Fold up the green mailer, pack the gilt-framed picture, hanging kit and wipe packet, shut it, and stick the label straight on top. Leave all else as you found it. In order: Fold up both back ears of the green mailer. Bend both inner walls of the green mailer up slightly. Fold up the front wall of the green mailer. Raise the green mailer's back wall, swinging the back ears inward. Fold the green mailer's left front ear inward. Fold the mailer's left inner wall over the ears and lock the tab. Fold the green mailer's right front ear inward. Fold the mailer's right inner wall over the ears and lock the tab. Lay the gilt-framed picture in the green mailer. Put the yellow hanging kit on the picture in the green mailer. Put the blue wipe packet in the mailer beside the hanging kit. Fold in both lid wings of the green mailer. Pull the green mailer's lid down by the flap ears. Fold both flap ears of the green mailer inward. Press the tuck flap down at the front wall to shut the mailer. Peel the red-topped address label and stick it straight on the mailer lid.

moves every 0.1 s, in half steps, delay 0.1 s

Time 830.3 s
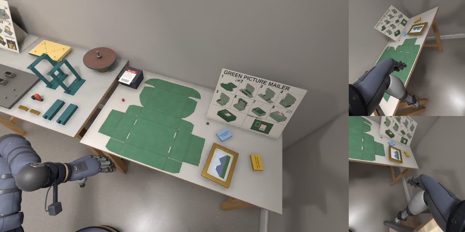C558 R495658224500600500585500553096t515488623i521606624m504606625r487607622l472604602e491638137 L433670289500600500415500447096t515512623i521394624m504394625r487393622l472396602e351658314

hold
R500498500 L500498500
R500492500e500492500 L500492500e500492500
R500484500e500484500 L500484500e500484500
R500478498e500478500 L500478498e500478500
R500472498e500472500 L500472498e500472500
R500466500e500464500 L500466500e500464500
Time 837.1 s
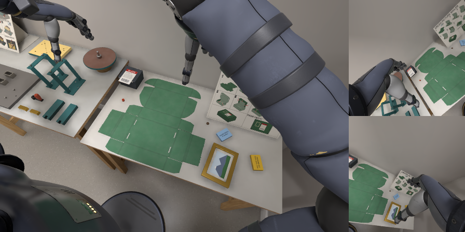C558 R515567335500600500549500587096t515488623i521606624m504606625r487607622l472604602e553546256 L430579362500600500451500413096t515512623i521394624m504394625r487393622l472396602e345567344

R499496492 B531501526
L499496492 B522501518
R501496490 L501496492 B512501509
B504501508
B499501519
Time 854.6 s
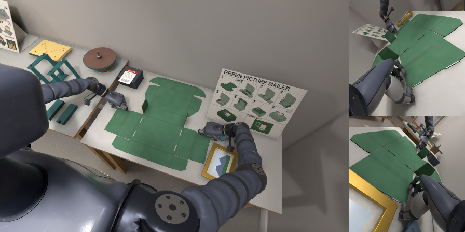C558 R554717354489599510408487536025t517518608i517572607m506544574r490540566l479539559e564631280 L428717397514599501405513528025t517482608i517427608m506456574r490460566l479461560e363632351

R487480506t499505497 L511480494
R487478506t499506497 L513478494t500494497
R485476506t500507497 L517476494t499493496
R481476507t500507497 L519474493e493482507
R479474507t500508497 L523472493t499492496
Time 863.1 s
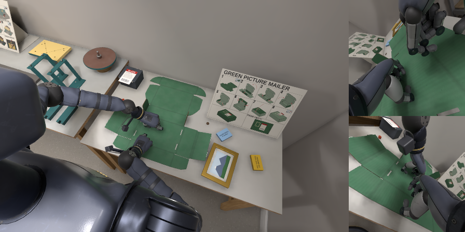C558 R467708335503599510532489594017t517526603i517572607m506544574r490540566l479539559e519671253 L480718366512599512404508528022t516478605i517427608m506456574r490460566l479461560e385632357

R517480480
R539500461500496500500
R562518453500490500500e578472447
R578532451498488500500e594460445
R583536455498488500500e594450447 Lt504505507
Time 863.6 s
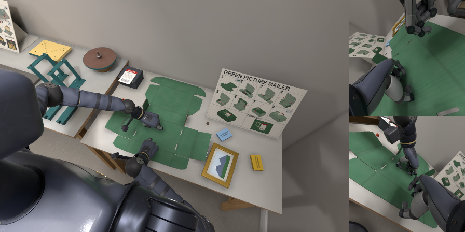C558 R479708324503599510527489596021t517521606i517572607m506544574r490540566l479539559e533666243 L480718366512599512405508528022t516478605i517427608m506456574r490460566l479461560e385632357

R586540460498488500500
R585540469500488500500
R556528482500492500500 Lt505505507
R524512495
hold
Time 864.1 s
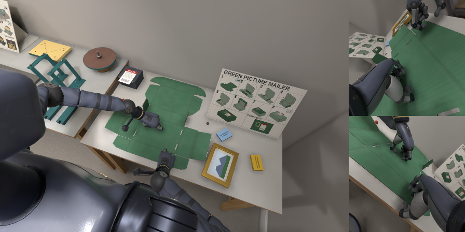C558 R495715316502599511519489598021t517521606i517572607m506544574r490540566l479539559e549655234 L480718366512599512404508528022t516479605i517427608m506456574r490460566l479461560e386632357

R501502506
hold
hold
R501504506
R499506504
hold
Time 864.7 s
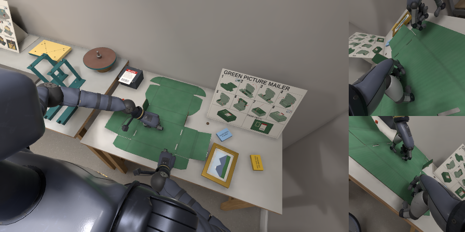C558 R495715316502599511519489598021t517521606i517572607m506544574r490540566l479539559e548655234 L480718366512599512405508529022t516479605i517427608m506456574r490460566l479461560e386632357

hold
hold
R468502518498504500500
R432502531498510500500
R414502538500512500500e414558538 L492540489
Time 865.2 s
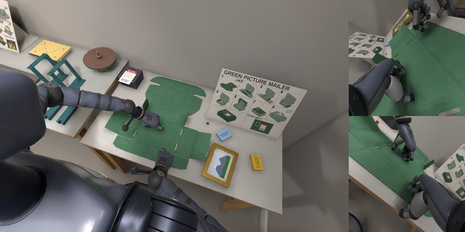C558 R488716319502599510522489597021t517521606i517572607m506544574r490540566l479539559e541661236 L480718366512599512404508529022t516479605i517427608m506456574r490460566l479461560e386632357

R416504537500512500500e414550540 Lt504504506
R420504537500512500500e412542540 L492540487
R424506534498512500500e414534536
R439510530e432524531 L492542487
R457512526e455514522 L492542485
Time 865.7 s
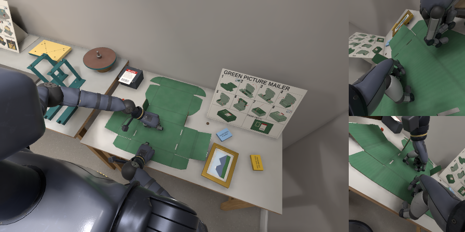C558 R468716326504599510531489594021t517521606i517572607m506544574r490540566l479539559e523670245 L480718366512599512405508529022t516479605i517427608m506456574r490460566l479461560e386632357

R478516517e478506513
R493518511500500502500
R503514506
hold
Rt500499501 Lt506505507
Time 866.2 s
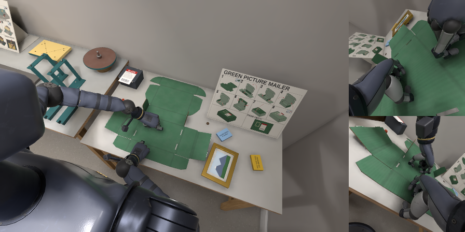C558 R463719329503599510532489594021t517522606i517572607m506544574r490540566l479539559e516672248 L480718366512599512405508529022t515478605i517427608m506456574r490460566l479461560e385632357

hold
R505508505
R506506511
R508506517
R511506521t500499501
R511506519
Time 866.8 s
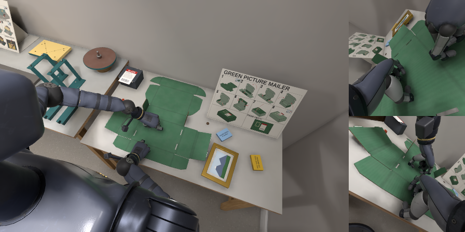C558 R464719330503599510532490594022t516521606i517572607m506544574r490540566l479539559e516672249 L480718366512599512405508529022t515478605i517427608m506456574r490460566l479461560e385632357

R511506521t500500501
R511508523t500502501 Lt506506507
hold
Rt501504500
Rt501506499
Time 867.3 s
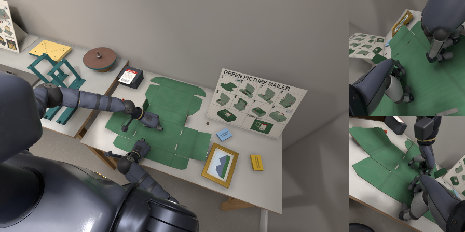C558 R464718331503600509531490594026t516517608i517572607m506544574r490540566l479539559e516672250 L480718366512598512405508529022t514478605i517427608m506456574r490460566l479461560e385632356

hold
R510508517t501508499 Lt507506507
R511506519
R511502519t502509498
R511498521t502510498 Lt508505507
R511494521t502511497
R509492521t501512496
R509490521
R509488521502502500500
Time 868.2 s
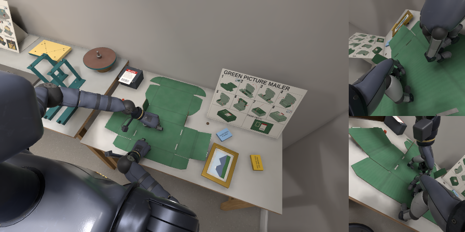C558 R464717332503600509531490595027t517516608i517572607m506544574r490540566l479539559e516672250 L480718366512598512405508529022t514478605i517427608m506456574r490460566l479461560e385632357

R509486523
R509482525
R509482525
R509488525
hold
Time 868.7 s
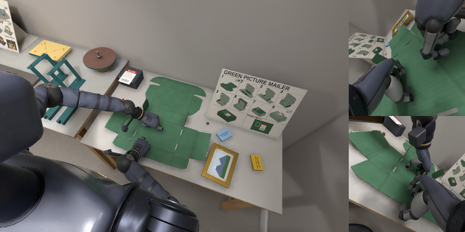C558 R464714332503600509532490594027t517516608i517572607m506544574r490540566l479539559e516672251 L480718366512598512405508529022t514478605i517427608m506456574r490460566l479461560e385632357

Lt508505507
Rt501513495
hold
Lt509505506
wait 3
Rt501513494
hold
Rt502513494
R510492527
R512484531
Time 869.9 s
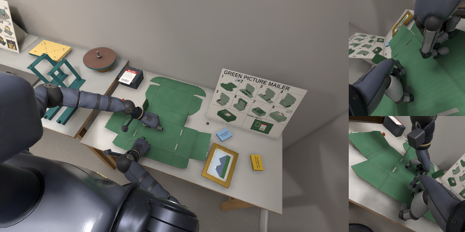C558 R464714332503600509532490594025t517517608i517572607m506544574r490540566l479539559e516672251 L480718366512598513405508529022t515479605i517427608m506456574r490460566l479461560e385632356

R512478533e507498521
R515476534
R517478536t502512494
R519480536 Lt510505506
R521484521
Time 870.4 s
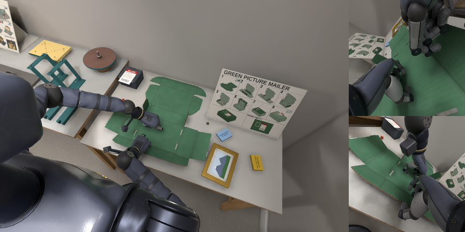C558 R465708334503600510531490594024t518519606i517572607m506544574r490540566l479539559e517671253 L480718366513598513405508529022t514478605i517427608m506456574r490460566l479461560e385633356

R526488501
R538500471498496500500t498501501
R558512450500492500500t497494503
R576526446500490500500t497493503e589466440
R582536451500488500500e595454443
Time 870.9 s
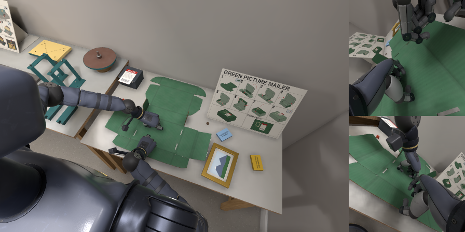C558 R474706330503599510529489595016t518527604i517572607m506544574r490540566l479539559e526669247 L480718367512599512405508529022t516478605i517427608m506456574r490460566l479461560e386632357

R587540458498486500500t499497501e594444447
R588542464498486500500e586440452
R566530477e559456470
R529514492500496502500 Lt508506507
hold
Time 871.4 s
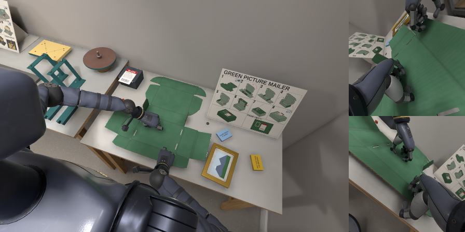C558 R495715318502599510519489598022t516521606i517572607m506544574r490540566l479539559e548656234 L480718366512599512405508529022t516478605i517427608m506456574r490460566l479461560e385632357

hold
hold
hold
R520510512502498498500
R535514522504494497500
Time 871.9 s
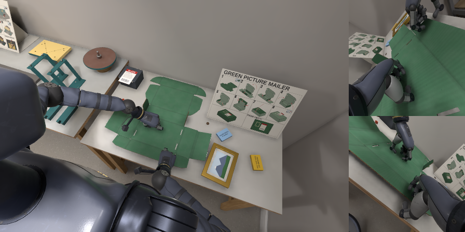C558 R495715318502599511518489598022t516521606i517572607m506544574r490540566l479539559e549655234 L480718366512599512405508529022t516479605i517427608m506456574r490460566l479461560e386632357

R532506528500494500500
R518494530496498503500
R510484527
R507476523498500500500t500501500
R505470526
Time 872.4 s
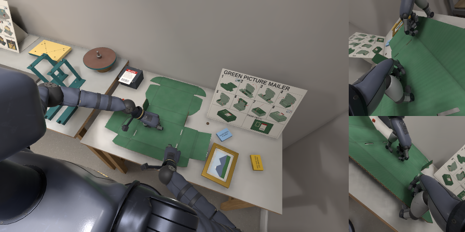C558 R501715323502599511515489598023t516520606i517572607m506544574r490540566l479539559e552653238 L480718366512599512405508529022t516479605i517427608m506456574r490460566l479461560e386632357

R504466532 Lt509506507
R503466536
R504470542t501502499
R506476546
R506480548t501503498
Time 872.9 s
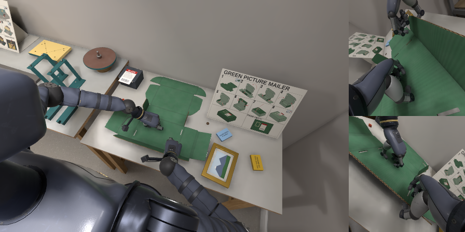C558 R502707330502599511515489598023t516519608i517572607m506544574r490540566l479539559e553653244 L480718366512599512405508529022t516479605i517427608m506456574r490460566l479461560e386632357

R506488546502500500500e500502534
R506494546504500499500t501504498
R506500544508500499500t501504498
R508506543512500498500
R507512539520500497500
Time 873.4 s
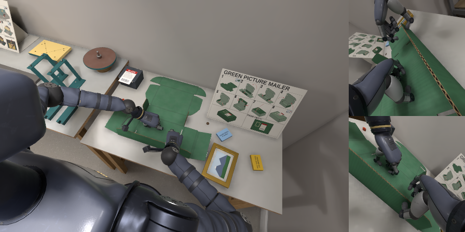C558 R503705340503599515515485598023t517520606i517572607m506544574r490540566l479539559e552654249 L480718366512599512405508529022t516479605i517427608m506456574r490460566l479461560e386632357

R507516535526502497500
R505520526526502497500t500504499
R505520520522500497500
R502514514514500498500
hold
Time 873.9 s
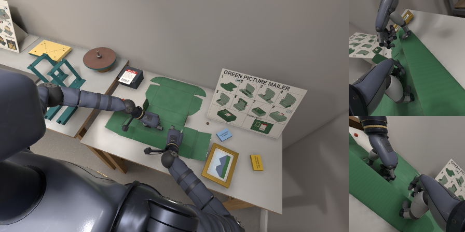C558 R505707347505594533515466593021t517522605i517572607m506544574r490540566l479539559e548657246 L480718366512598512405508529022t516479605i517427608m506456574r490460566l479461560e386632357

R501508508500500500500t501501501
hold
R503504506496498501500t501501502
R500494500484496502500t501500502
R496482488472490504500t501500502
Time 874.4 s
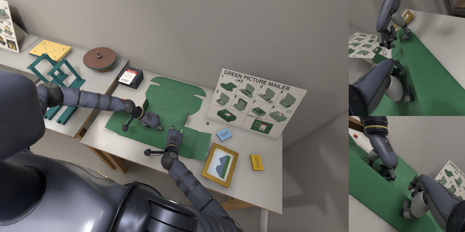C558 R504707347505594535514465592020t516523605i517572607m506544574r490540566l479539559e548657245 L480718366512598512405508529022t516479605i517427608m506456574r490460566l479461560e386632357

R493468477470484504500
R490458471472478502500t500500501
R495450480482472500500e552448523 Lt510506507
R506448499492466499500
R516460516496462499500
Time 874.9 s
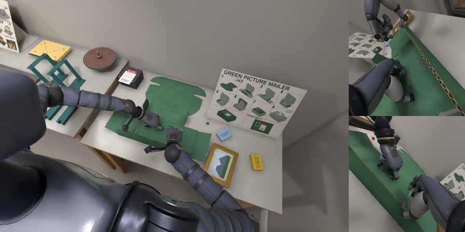C558 R502698340500599515499485599021t517522607i517572607m506544574r490540566l479539559e559648251 L480718366512599512405508529022t516479605i517427608m506456574r490460566l479461560e386632357

R522472527497462496500t500499499
R525482535497462496500
R525484537497462496500
R525486539499462496500
R525486539499464496500
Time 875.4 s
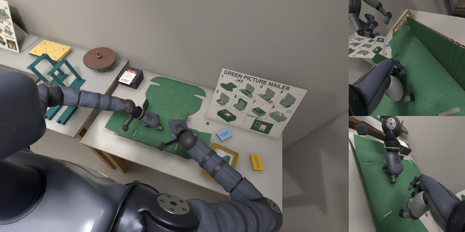C558 R507690346499599513465487593022t517521606i517572607m506544574r490540566l479539559e569634258 L480718366512599512405508529022t517479605i517427608m506456574r490460566l479461560e386632357

R525486539497464496500
R525486539497464496500
R526486541497464496500
R526488541497464494500
R526492541495464493500
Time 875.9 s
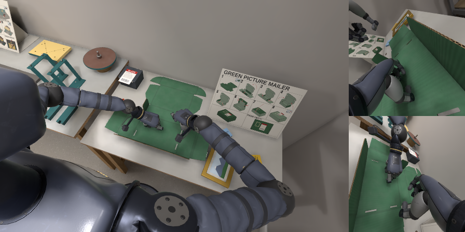C558 R514685356499599512436490576022t517521606i517572607m506544574r490540566l479539559e573623268 L480718366512599512405508529022t517479605i517427608m506456574r490460566l479461560e386632357

R524496541492464489500
R522500544490466487500
R520504544488468483500e478490561
R518508542485470480500e473488568
R517510540485474478500e469488569
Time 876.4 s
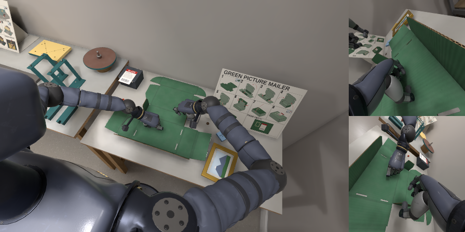C558 R520684366507600506415503552022t517521606i517572607m506544574r490540566l479539559e569620282 L480718366512599512405508529022t517479605i517427608m506456574r490460566l479461560e386632357

R517514540485476478500
R517514538485476480500
R511510525490484487500
hold
R504502503500500498500
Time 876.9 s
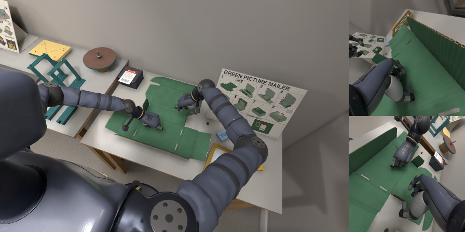C558 R524686374524597497408523531022t517521606i517572607m506544574r490540566l479539559e560618298 L480718367512599512405508529022t517479605i517427608m506456574r490460566l479461560e386632357

R503502504 Lt509506507
hold
Rt500498504i499504506m500500504r500500501
Rt501490513i500514515m499501520r500498512l501498505
Rt501479517i501525516m498529544r498507537l501500526
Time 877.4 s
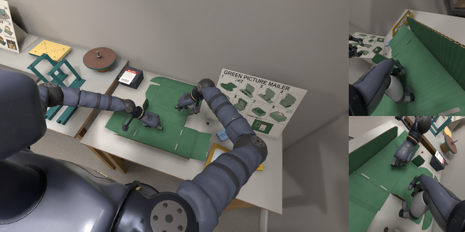C558 R524685374525597497408524531023t517520607i516574609m506543575r490540566l479539559e560617298 L480718367512599512405508529022t517479605i517427608m506456574r490460566l479461560e386632357

Rt500472511i503527508m498555544r496545553l497524546
Rt500477504i505516502m499552527r496561541l491559538
Rt497488499i504507499r499551516l492559516
Ri502501500m500516500r502523500l496539495
Rm500509499r501512497l500513495
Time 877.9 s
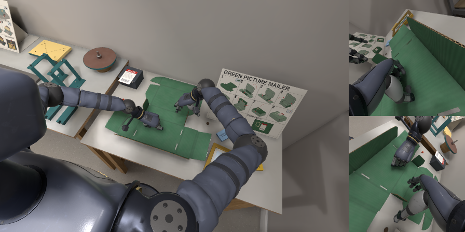C558 R524685374525597497408524531096t516488623i521605624m504599626r487598624l472595607e560617298 L480718367512599512405508529022t517479605i517427608m506456574r490460566l479461560e386632357

Rl501506497
Rr500505499l500503498 Lt508506507
Rl500502499
hold
hold
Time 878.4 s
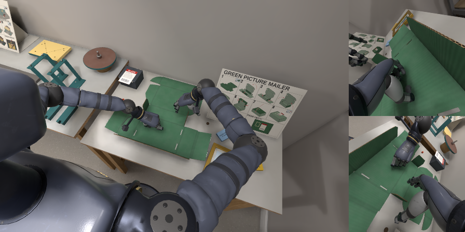C558 R524685374525597497408524531096t515488623i521606624m504607625r488607621l472603603e560617298 L480718366512599512405508529022t517479605i517427608m506456574r490460566l479461560e386632357

hold
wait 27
R503514506t500511502i500491501m500495500r500495500l500497502
R503524506t500518502i500484501m500488500r500488500l501491505
R503528504t500516501i500486500m500488500r500488500
R501528504t500511500i500488500m500488500r500488500l501491504
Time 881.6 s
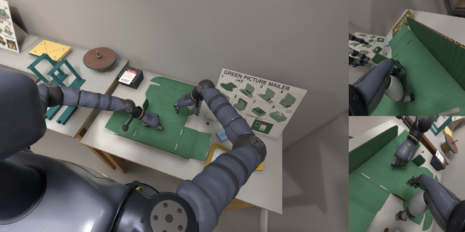C558 R524687374525597497408524531085t515498625i521596625m504601625r488601622l472601604e560618298 L480718366512599512405508529022t517479605i517427608m506456574r490460566l479461560e386632357

R501528504t500511500i500487500m500488500r500488500l500491503
R503528506t500513500i500487500m500488500r500488500l500491502
R503528506t500513500i500488500m500488500r500488500l500488501
R501528504t500510500i500488500m500488500r500488500l500488500
R503528504t500509500i500489500m500488500r500488500l500489500
